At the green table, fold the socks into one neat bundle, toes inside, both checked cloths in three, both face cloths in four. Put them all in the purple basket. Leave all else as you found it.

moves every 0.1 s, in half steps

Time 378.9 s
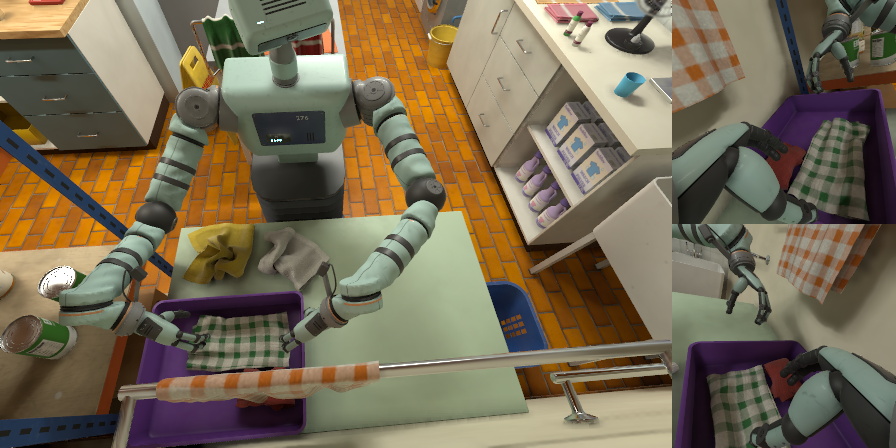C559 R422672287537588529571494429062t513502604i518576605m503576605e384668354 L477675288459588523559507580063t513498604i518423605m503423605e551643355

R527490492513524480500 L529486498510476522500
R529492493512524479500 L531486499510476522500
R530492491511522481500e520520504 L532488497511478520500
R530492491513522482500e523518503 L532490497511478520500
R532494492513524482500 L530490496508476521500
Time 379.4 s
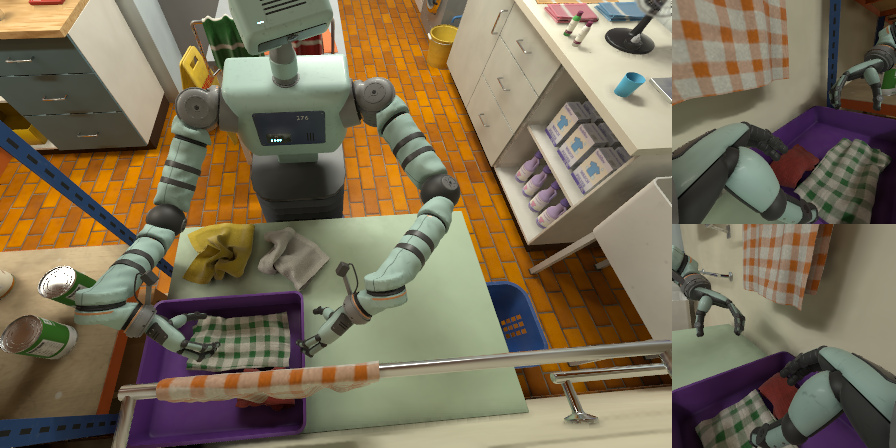C559 R431670284559576528551492415062t513502604i518576605m503576605e388672355 L485671286437576519538509592063t513498604i518423605m503423605e562646360

R532494492513524482500 L528490497508476521500
R529494493513524480500 L526490496510476522500
R529494493513524480500 L526492496510476522500
R527494492511524481500 L523494497511478520500
R527496492511524481500 L523494497511478520500
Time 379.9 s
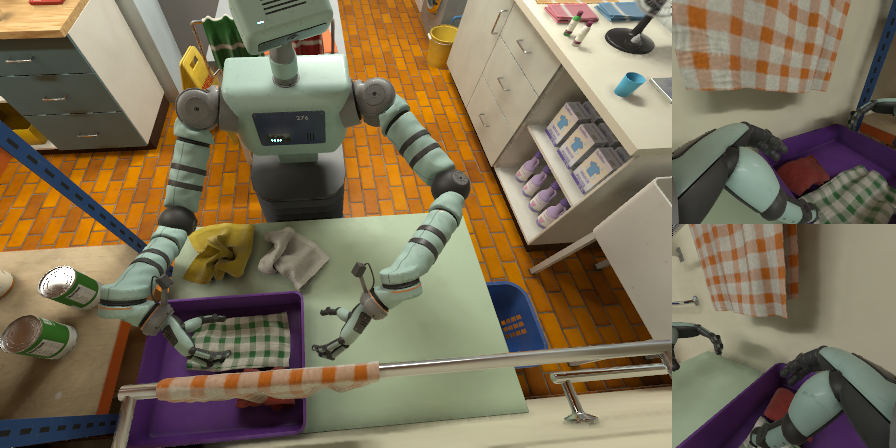C559 R440668281577560521529496404062t513502604i518576605m503576605e392678358 L492668285420560509515504599063t513498604i518423605m503423605e569648365

R523496493513524482500 L519496496508476521500
R522496494513524482500t500502500i500499500 L517496497508476521500t500498500i500501500m500502500
R519496496507524479500t500506501i500496501m501498500 L517496497504476521500t500495500i500504500
R518496495499524478500t500503500i500497500 L515498496497474521500t500497500i500503500
R518498495496524479500t500504500m500499500 L515498496494474519500t500496500i500503500m500501500
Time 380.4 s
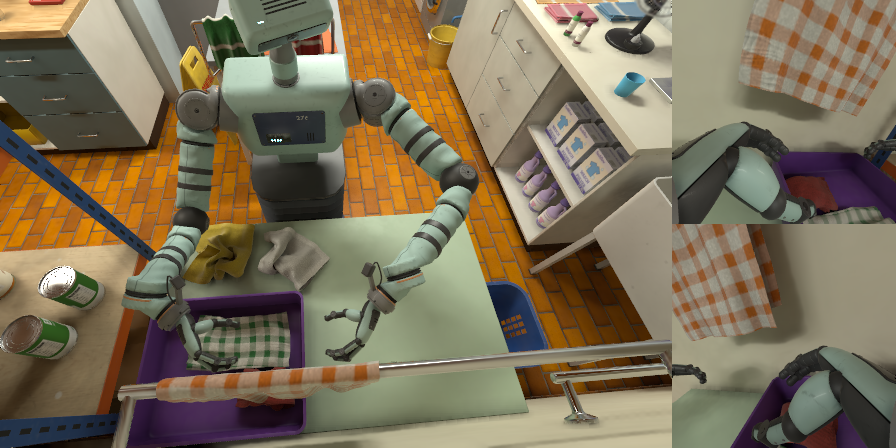C559 R446667278590542504506498400056t513506605i518573606m504575605e397685362 L496667282410542490490502599057t513495604i518426605m503424605e575647370

R517498497496524479500t500509500i500495500m500497500 L510496498494478519500t500491500i500506500m500504500
R517498497496524479500t500501500i499500500m500499500 L505496498493480521500t500498500i500502500
R515498496498524479500t500507500i500495500m500496500e517526525 L506498496493478521500t500495500i500504500
R515498496498524479500t500499500i500499500m500498500e507522525 L510498493493474521500t500501500i500501500m500502500
R515498496496524479500t500502500m500499500e511522525 L510498493495474522500t500497500i500502500
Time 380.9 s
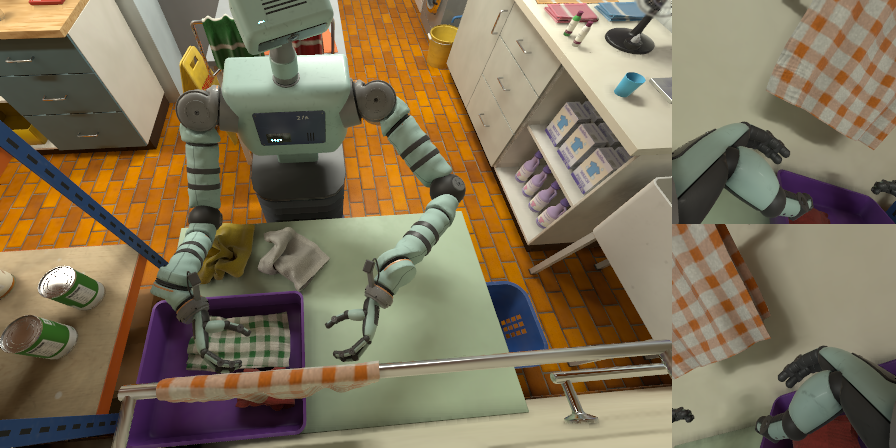C559 R451666276595523482482497402047t513511605i518569606m504572605e403693369 L499665280408523469468504595047t513490604i518431605m503428605e574663375

R515500496496524479500t500510499i500494500m500496500e516520523 L510500493495474522500t500491500i500506500m500503500
R515498496496524479500t500502500i500496500m500495500e521518522 L508502492493474521500t500497500i500503500m500505500
R513498495496526479500m500495500e528518521 L506502492493474521500i500502500m500505500
R512500497498524479500m500497500e532516521 L503502493494474519500
R507500499499514487500 L502502495497484512500
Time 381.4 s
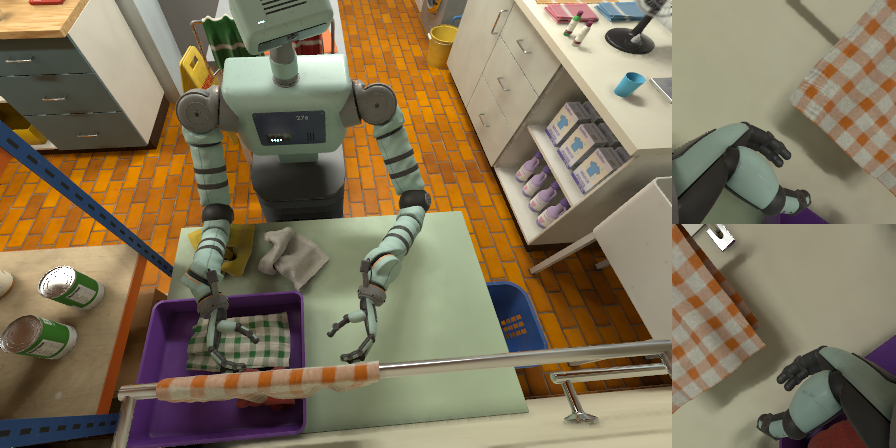C559 R454665273592505461461500408040t513514605i518566606m504566605e409698375 L501665277415504448448500585040t513486604i518434605m503434605e559687381

L501502498t500501500
hold
L501500503500498500500
hold
hold
hold
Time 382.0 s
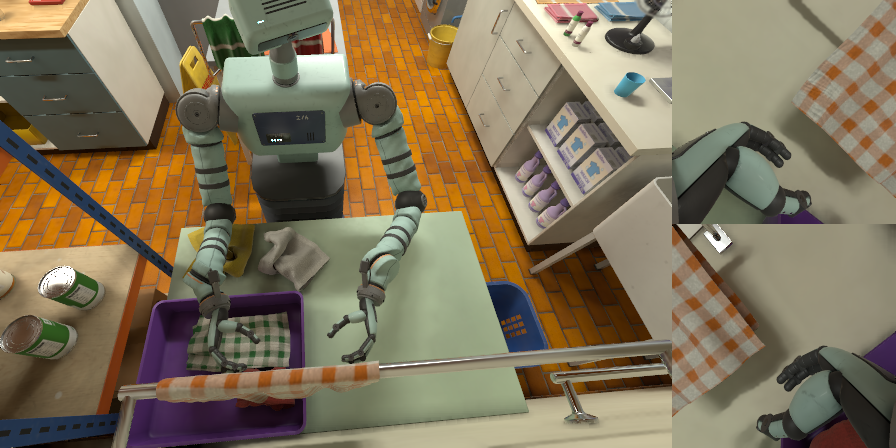C559 R454665273592504460460501408040t513513605i518566606m504566605e411698376 L501665277416504446446500584040t513487604i518434605m503434605e556689382

hold
hold
R498498504
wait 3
Re476496496
Re438490486
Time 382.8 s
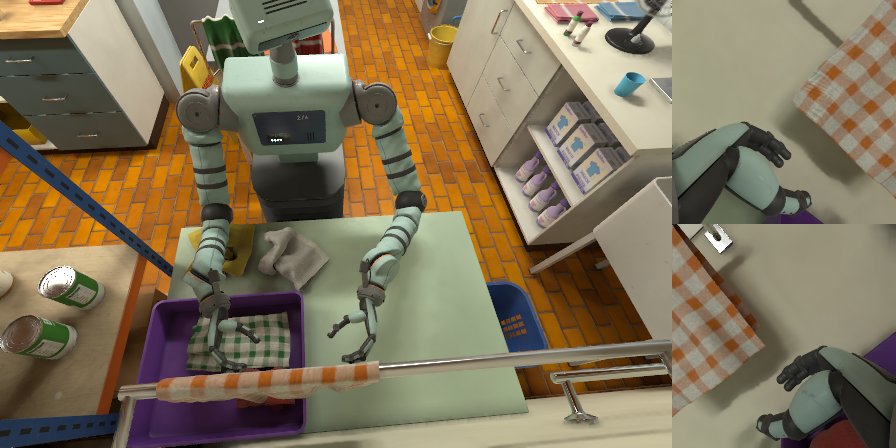C559 R455665273591504460460501408040t513513605i518566606m504566605e408698376 L502665277416504446446500584040t513487604i518434605m503434605e556689382

Re419480481
Re419472480
Re426466480 L499498502
R499498502e433462479
Re442460479
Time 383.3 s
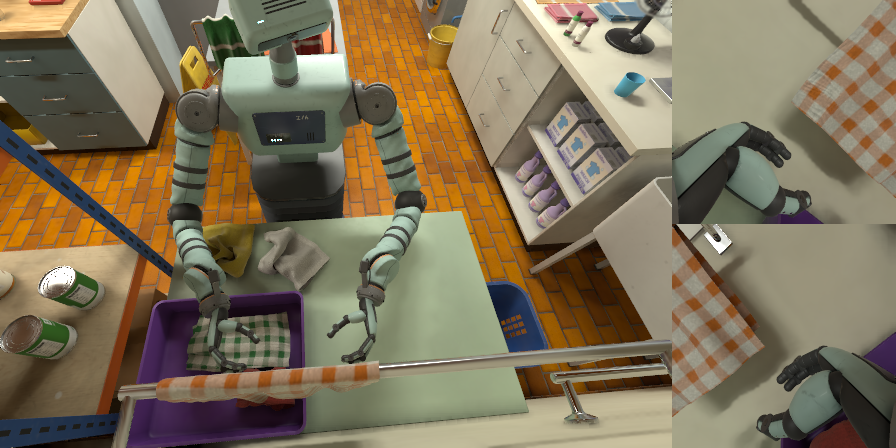C559 R454665273591504460460501409040t513513605i518566606m504566605e388691371 L501665277416504446446500584040t513487604i518434605m503434605e556689382

Re463472486
hold
hold
R507496484496504498500 L504494486497496503500
R514494464495508496500 L509490469496492505500
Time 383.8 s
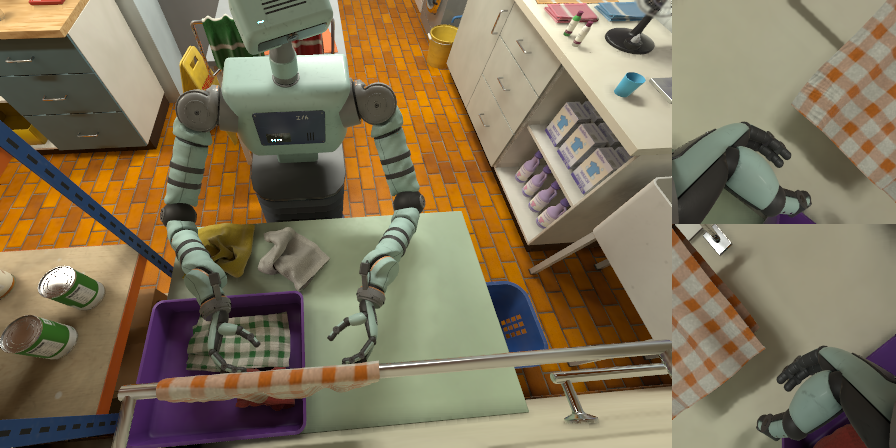C559 R455664270591502458458500409040t513513605i518566606m504566605e386688368 L502664274417502445445500583040t513487604i518434605m503434605e555689381

R514492458496508494500 L512488464496492505500
R513492462496510494500 L510486467495492507500
R515490467496510494500 L510486474495490507500
R513488471497510492500 L506484476495490507500
R509488475497510492500 L507484479495490507500
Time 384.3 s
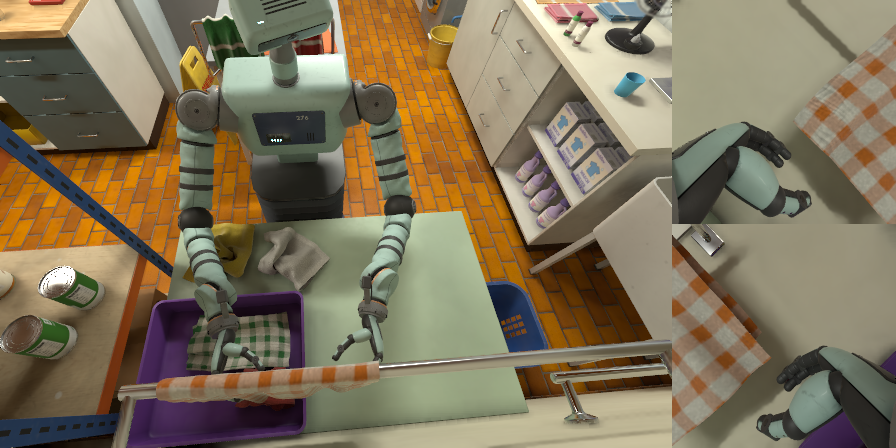C559 R459662260587495451451500413040t513513605i518566606m504566605e399687364 L505661265421494438438500579040t513487604i518434605m503434605e547688376

R508490482496510494500 L505484483495490507500
R508490488496510494500 L503484488496490505500
R503488493496510494500 L500486496496490505500
R501486498 L500484500
R499486502498502499500 L499484502499498502500
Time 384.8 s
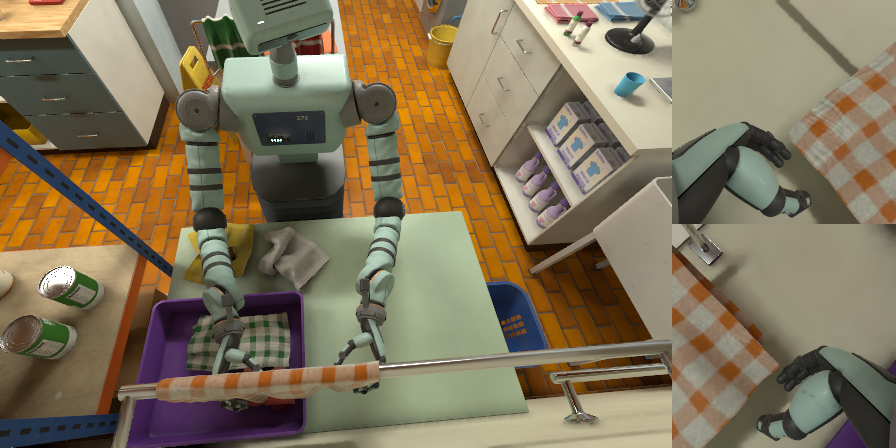C559 R460659256583490445445500417040t513513605i518566606m504566605e409688364 L506656262426489433433500574040t513487604i518434605m503434605e539689375

R501484503 L499484502
R501482503 L499482502
R499480502 L501480503
R499480502 L501480503e508490492
R499480502 L499480502e508490492
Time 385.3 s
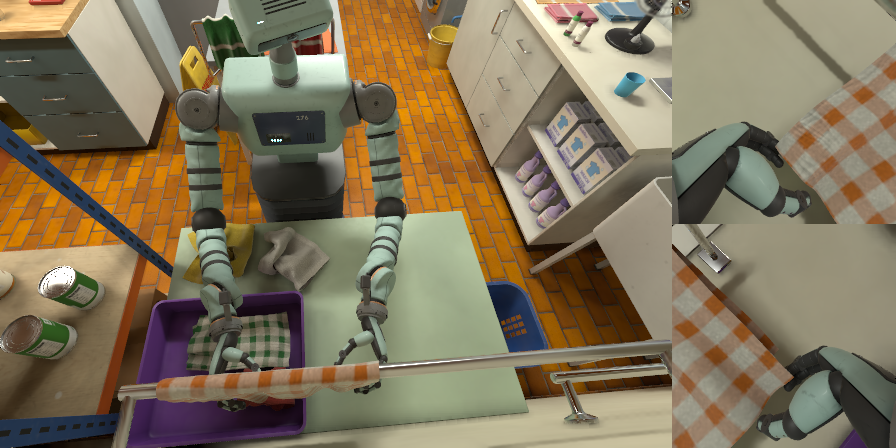C559 R460654256583490445445499417040t513513605i518566606m504566605e409687362 L506652262426489433433500574040t513487604i518434605m503434605e540687373

R499482502 L499482502
hold
hold
R500498504
hold
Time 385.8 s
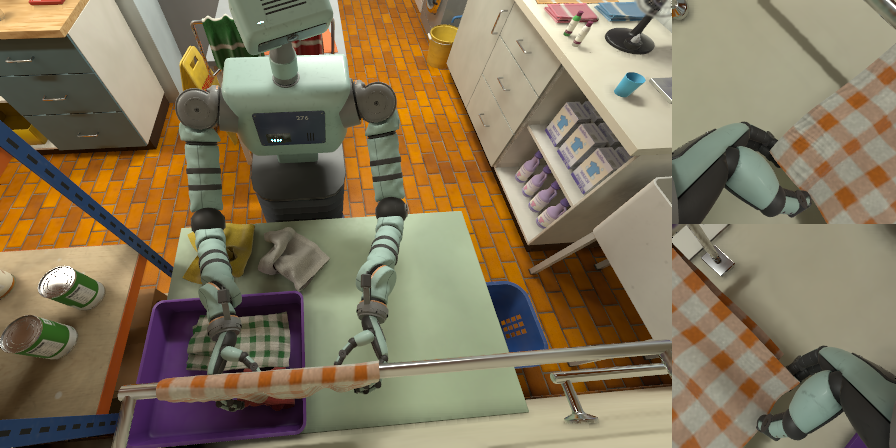C559 R460652257583490445445499417040t513513605i518566606m504566605e409686362 L506650262426489433433500574040t513487604i518434605m503434605e540686372

Rt500501500i500499500m500499500 L500498504t500499500
R497498507 L501498512i500501500m500501500
R495496515 L502498516i500501500m501500500
R494496519i500499500m500499500 L503496519t500496500i500503500m500502500
R495496517e489506506 L503496519t500499500i500501500
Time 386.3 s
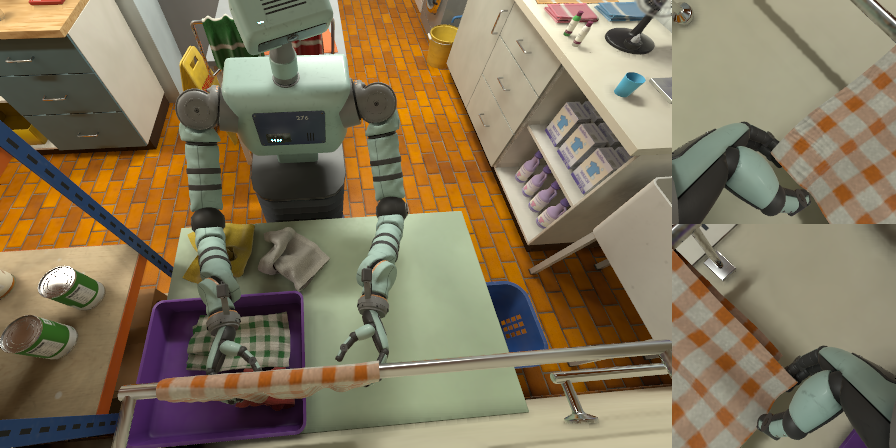C559 R459652259583490445445499417038t513514605i518565606m504565605e408688363 L506650265426489433433500574037t513485604i518436605m504435605e541688374

R496496514t500505499i500496499m500498499e489504504 L502496514t500497500i500502500
R494496513t500503500i500497500m500497500e493504506 L503496512i500502500m500502500
R494494513t500503500m500498500e494504504 L503494512t500497500m500501500
R497492512t500508499i500495500m500497500e495502502 L502490510t500490498i500506499m500503499
R498490510t500503500i500497500m500497500e496500500 L503490508t500497500i500503500m500504500
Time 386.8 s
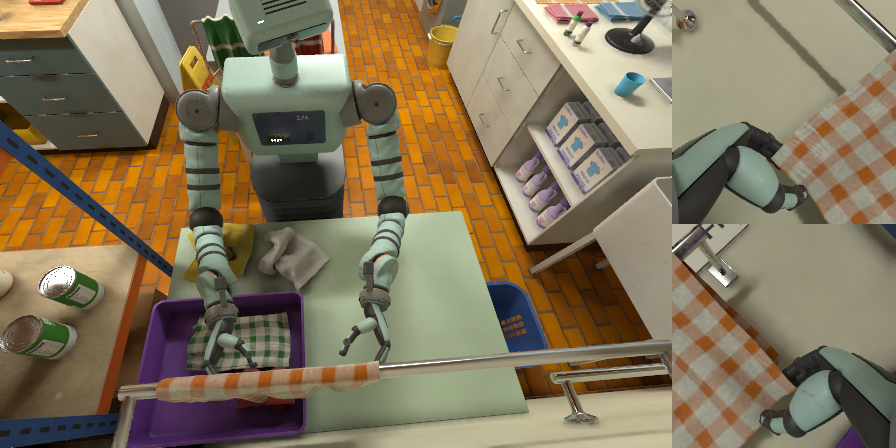C559 R458650262583490445445499417028t513520604i518560605m504561605e406689365 L507648268426489433433500574027t513479604i518441605m503438605e542689376

R496490509t500506499i500495499m500497499 L503490508t500495499i500504500m500502500
R497492507t500499500i500498500m500498500 L501492507t500502501i500500501
R498492505t500501500i500498500 L499492506t500501500
Rt501509498i500493499m500497500 Lt500491498i500506498m500504499
Rt500499500i501500500m500499500 Lt500499500i500502499m500502500
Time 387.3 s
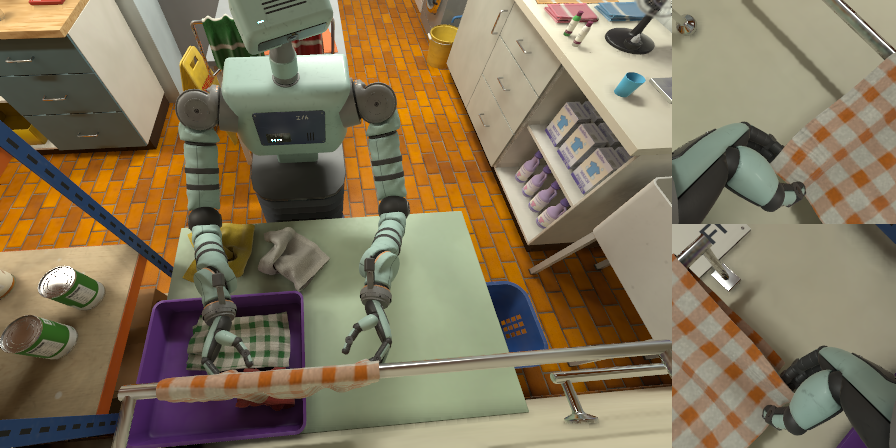C559 R457649263583489445445499417018t513526603i518554605m504558605e405689365 L508647269426489433433500574019t513475603i518445605m503441605e543689376

Rt500505499i500496499m500497499 Lt500499500i500502500m500500501
Rt499497501i500501500m500499500 Lt501494498i500506499m500502499
Rt500501500i500499500 Lt500500501i500502501m500504500
Rt501510497i500493498m500497499 Lt500496499i500502499m500503499
Rt500499501i500500501m500499501 Lt501488497i500507498m500505499
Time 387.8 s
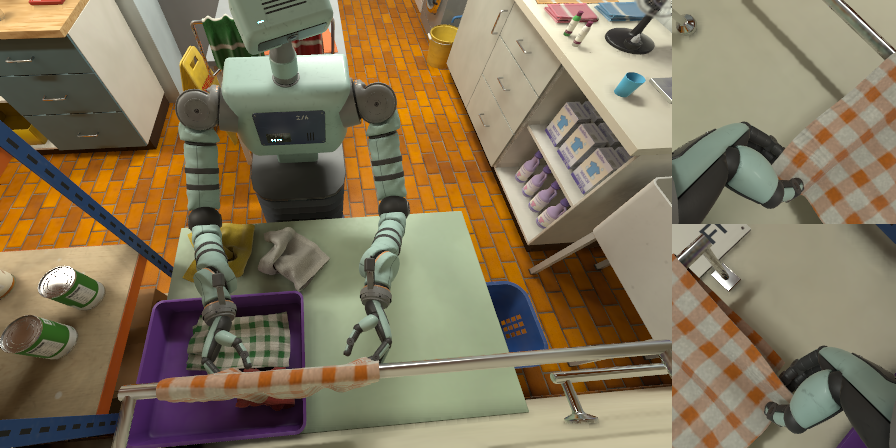C559 R457649263583490445445499417011t514529602i518550604m504555604e405689365 L508647269426489433433500574013t513472603i518448604m503445604e543689376

Rt500501500i499500500m500499500 Lt499503501i500499501m500500501
Rt500507498i499496499m500497499 Lt500497500i500503500m500501500
Rt500498501i500501500m500499500 Lt499508502i500495501m500500501
Rt499497502i501501501m500499501 Lt500502501i500500501m500502500
Rt499496502m500501501 Li500499500m500499500
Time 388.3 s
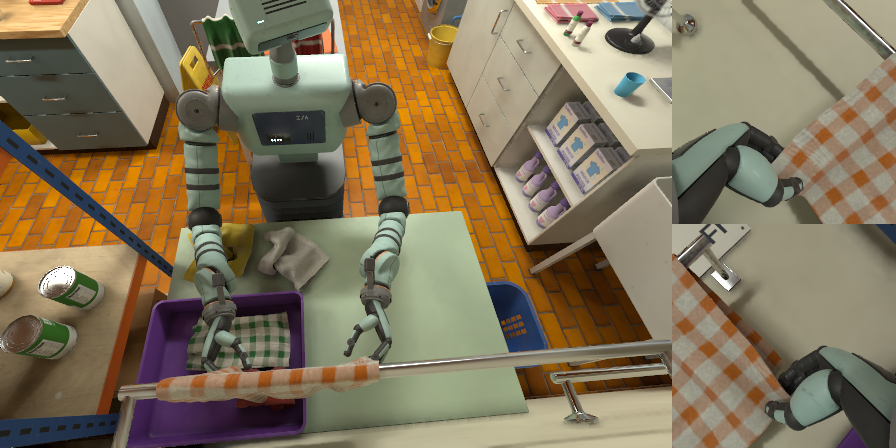C559 R457649263583490445445499417013t513527604i518552605m504554605e405689365 L508647269426489433433500574013t513472604i518448605m503447605e543689376

Rt500506498i500496499m500498499 Lt500494499i500505499m500501500
Rt500501500i499500500m500499500 Lt500501500i500501500m500500501
Rt501507498i499497499m500497499 Lt500495499i500503500m500502500
Rt500498501i500501501m500499501 Lt500501501i500499501
Rt500500501i501498501m500496501 Lt500501500
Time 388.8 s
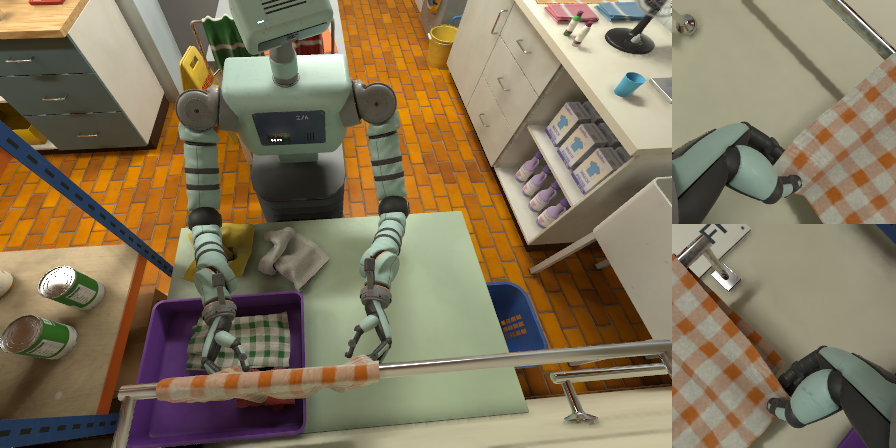C559 R457649263583490445445499417007t513531603i517550605m504552605e405689365 L508647269426489433433500574008t513470604i518451605m503448605e543689376

Rt500503499i500498499m500499500 Lt501492498i500506498m500504499
Rt501515494i499490496m500495497 Lt500500501i500501500m500502500
Rt500501500i500498500m500498500 Lt500499500i500502500m501500500
Rt501506498i500495499m500497499 Lt501491497i499506498m500503499
Rt502515493i500488495m500495498 Lt502480491i499515494m500507497
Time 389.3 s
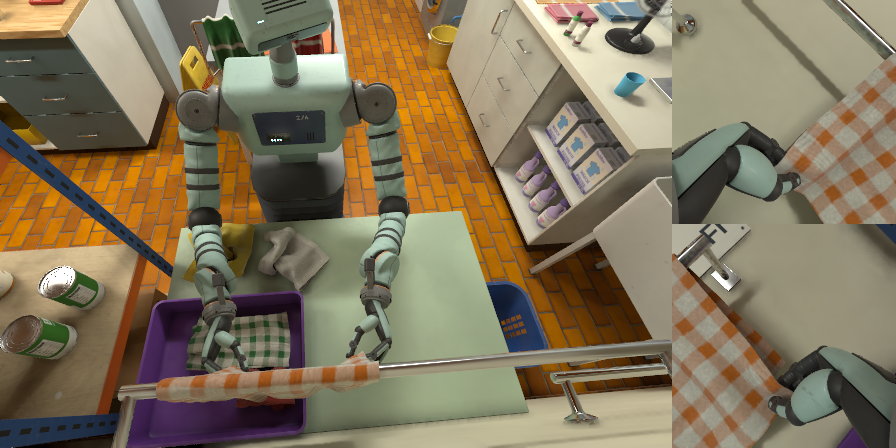C559 R457649263583490445445499417000t513535603i518546605m504547604e405689365 L508647269426489433433500574000t513466603i518454605m504451604e543689376

Rt503522488i499484492m500492496 Lt503476488i499516492m500509496
Rt503521490
Ri498486493m500495498 Li498516492
Li499517492m500504499
Rt503518490i497486493m500495498
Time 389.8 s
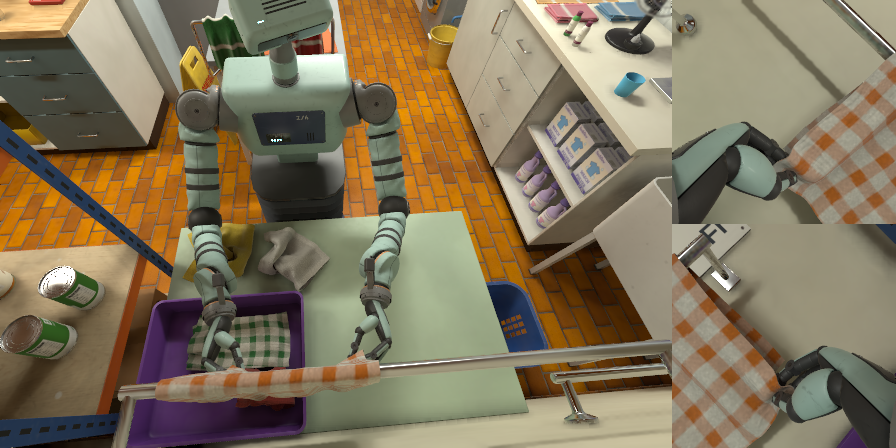C559 R457649263583490445445499417000t513542601i523542603m503545603e405689365 L508647269426489433433500574000t512463602i517455605m503455603e543689376

Rt503517491i494487494m501494498 L501498503
Lt504478489i498517492m501505498
Li498517492
Ri497486493 Li498517492
Rm500492496 Li497517492m500506498
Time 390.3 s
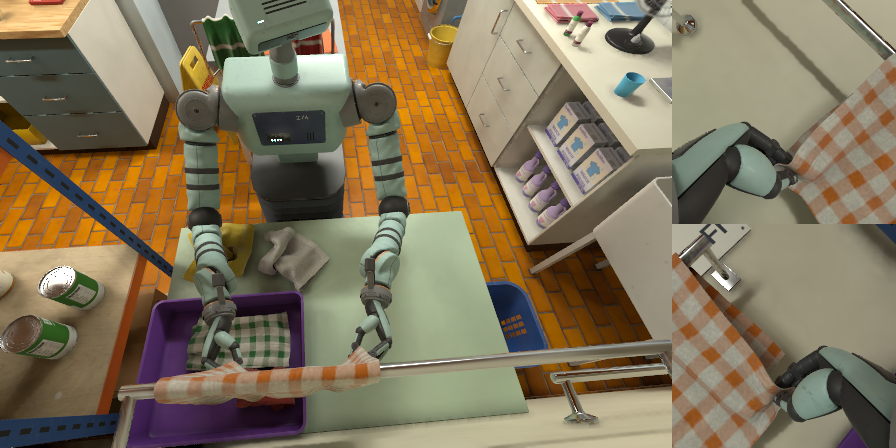C559 R457649263583490445445499417000t511542601i518543604m504546605e405689365 L508647269426489433433500574000t511463603i518456605m504455603e543689376

Rt504516491 Lt504478488
Ri499484492 Li498518491
Lt505477488
hold
Rt506517491
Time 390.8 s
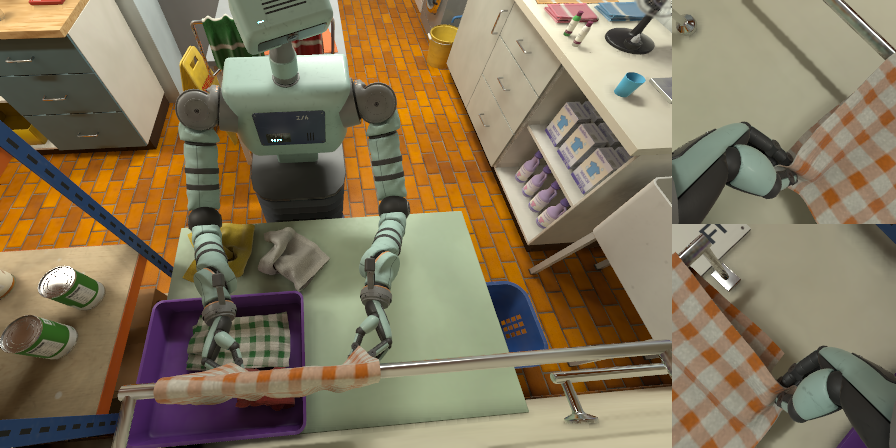C559 R457649263583490445445499417000t509542601i518543604m503546605e405689365 L508647269426489433433500574000t512463603i519457605m503456604e543689376

hold
Lm501506497
hold
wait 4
R496490518504498502500 L500492515503502497500
R494480532507496505500 L498486530509504495500
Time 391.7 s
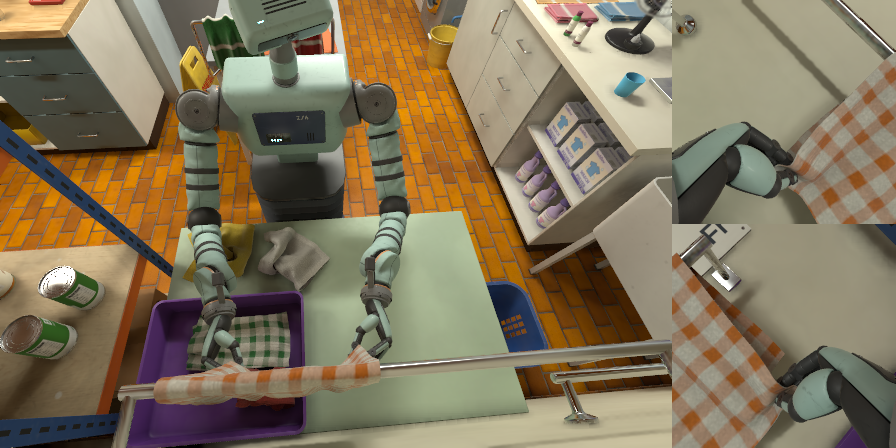C559 R457648265583491446445500416000t509542601i518543604m503546605e404689365 L508646270426491433433500574000t512463603i519456605m504456604e544689376

R494478539508496506500 L497482536509504495500
R496478540508496506500 L498482534509506495500
R496476538508494508500 L499480532509506495500
R495476535508494508500e472488494 L498480534509506495500e529488500
R495474535508494506500e475488493 L498478534509506495500
